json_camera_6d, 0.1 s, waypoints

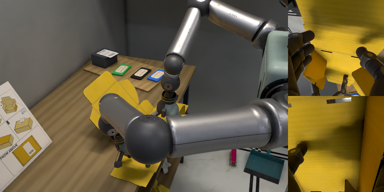R 94 140 1237, -4 83 55, 91 25 -32, 99, tips 0 -59 145, 23 58 147, 0 58 147, -23 57 147. L -19 225 1059, 36 60 72, -87 -7 50, 70, tips 0 44 145, 23 -42 147, 0 -44 147, -23 -50 146. Base. Camera 799, -2 -84 -54
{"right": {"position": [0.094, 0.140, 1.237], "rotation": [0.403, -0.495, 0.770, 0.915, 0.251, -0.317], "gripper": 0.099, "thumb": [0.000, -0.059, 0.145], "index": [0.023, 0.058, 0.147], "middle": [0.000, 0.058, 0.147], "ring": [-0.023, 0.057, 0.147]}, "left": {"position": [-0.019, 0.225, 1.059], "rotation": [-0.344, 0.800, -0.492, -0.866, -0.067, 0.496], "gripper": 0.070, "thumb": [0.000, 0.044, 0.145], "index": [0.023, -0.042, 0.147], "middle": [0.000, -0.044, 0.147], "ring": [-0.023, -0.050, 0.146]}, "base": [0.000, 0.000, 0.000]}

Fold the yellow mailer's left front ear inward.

{"right": {"position": [0.096, 0.146, 1.241], "rotation": [0.408, -0.494, 0.768, 0.913, 0.219, -0.344], "gripper": 0.085, "thumb": [0.000, -0.050, 0.146], "index": [0.023, 0.057, 0.146], "middle": [0.000, 0.057, 0.146], "ring": [-0.023, 0.058, 0.147]}, "left": {"position": [-0.032, 0.248, 1.006], "rotation": [-0.226, 0.816, -0.531, -0.973, -0.171, 0.153], "gripper": 0.097, "thumb": [0.000, 0.059, 0.145], "index": [0.023, -0.057, 0.147], "middle": [0.000, -0.057, 0.147], "ring": [-0.023, -0.057, 0.147]}, "base": [0.000, 0.000, 0.000]}
